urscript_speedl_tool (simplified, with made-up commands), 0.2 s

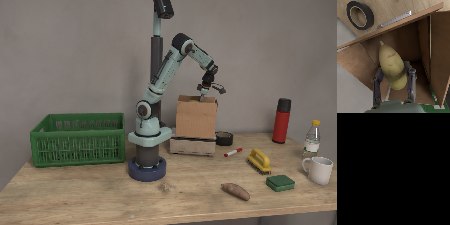R 167 286 1194, -17 94 29, -21 26 -94, 49. Camera 543, 1 27 96, 100 -3 0

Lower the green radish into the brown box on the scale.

speedl(in_tool([0.049, 0.041, 0.192, 0.00, 0.00, 0.00]), a=5)
rq_move(176)
